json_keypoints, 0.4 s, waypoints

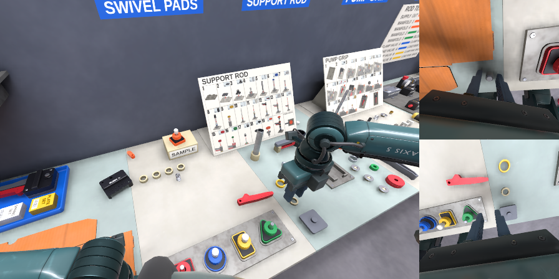R 338 -300 109, 0 0 -100, 18 -98 0, 26. L 209 122 16, -13 3 -99, -17 -99 0, 31. Base. Camera 112 -20 540, 74 -18 -65, -23 -97 0
{"right": {"points": [338.6, -299.9, 228.9, 334.1, -277.7, 108.9, 342.5, -322.5, 109.0]}, "left": {"points": [224.6, 118.5, 134.7, 204.2, 96.5, 15.7, 213.0, 146.9, 15.9]}, "base": [0.0, 0.0, 0.000]}

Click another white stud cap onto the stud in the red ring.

{"right": {"points": [338.7, -300.0, 228.7, 334.2, -277.8, 108.7, 342.6, -322.6, 108.7]}, "left": {"points": [224.4, 118.7, 134.7, 206.3, 108.5, 15.8, 210.8, 134.9, 15.8]}, "base": [0.0, 0.1, 0.000]}
